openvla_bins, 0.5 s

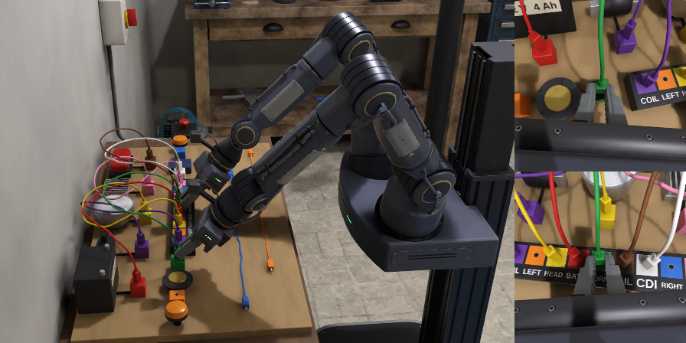R -174 71 1618, -66 73 20, -26 -47 85, 12. L -158 167 1443, -67 59 45, 17 -47 87, 12. Camera 913, 0 -88 -48

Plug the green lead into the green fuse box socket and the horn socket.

126 116 121 128 128 128 0 125 116 120 128 127 127 0
